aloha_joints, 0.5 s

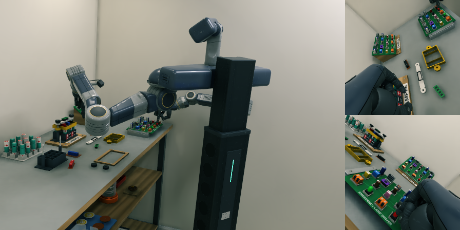R joints 53 66 -89 86 107 -40 -45, 538 -85 54, 14 38 -92, 48 78 39, 0, tips 21 44 80, 18 48 124, 6 44 75, -10 40 66, -22 38 60. L joints 92 79 -67 95 101 -84 -33, 404 411 169, 0 0 -100, -82 58 0, 11, tips 15 -28 124, 15 -65 125, 6 -43 74, -10 -40 66, -21 -39 59. Torso joints 516. Base. Camera -1182 1041 650, 79 -56 -26, -56 -82 9
[1.610, 1.375, -1.162, 1.666, 1.769, -1.458, -0.579, 0.11, 0.015, -0.028, 0.124, 0.015, -0.065, 0.125, 0.006, -0.043, 0.074, -0.010, -0.040, 0.066, -0.021, -0.039, 0.059, 0.922, 1.145, -1.557, 1.501, 1.871, -0.702, -0.779, 0.00, 0.021, 0.044, 0.080, 0.018, 0.048, 0.124, 0.006, 0.044, 0.075, -0.010, 0.040, 0.066, -0.022, 0.038, 0.060, 0.516, 0.000, 0.000, 0.000]

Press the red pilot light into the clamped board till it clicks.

[1.601, 1.381, -1.162, 1.658, 1.770, -1.458, -0.575, 0.10, 0.016, -0.029, 0.124, 0.016, -0.065, 0.125, 0.006, -0.043, 0.074, -0.010, -0.040, 0.066, -0.021, -0.039, 0.059, 0.922, 1.120, -1.586, 1.474, 1.852, -0.715, -0.808, 0.00, 0.021, 0.045, 0.080, 0.019, 0.038, 0.120, 0.006, 0.043, 0.074, -0.010, 0.040, 0.066, -0.022, 0.038, 0.060, 0.515, 0.000, 0.000, 0.000]
